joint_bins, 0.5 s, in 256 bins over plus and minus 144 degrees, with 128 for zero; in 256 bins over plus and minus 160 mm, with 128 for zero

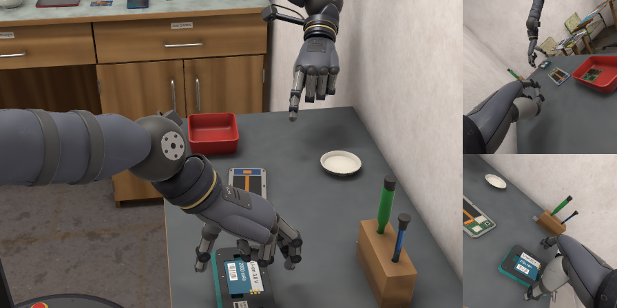R joints 27 58 -64 100 23 -38 51, 484 -284 930, 0 0 -100, 98 19 0, 96, tips 15 -12 123, 23 106 124, 6 104 126, -10 40 66, -22 39 59. L joints 59 16 -93 26 -30 69 64, 571 100 939, -4 -34 -94, 12 93 -34, 0, tips 32 -78 94, 29 -110 121, 5 -41 64, -10 -38 59, -22 -37 55. Torso joints 921. Base. Camera 509 -868 1489, -6 83 -56, 100 7 -1

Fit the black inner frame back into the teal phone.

127 127 128 126 127 129 128 232 128 135 129 128 124 129 128 124 128 128 128 128 128 128 128 128 128 128 128 128 128 128 0 128 128 128 128 128 128 128 128 128 128 128 128 128 128 128 128 128 128 128
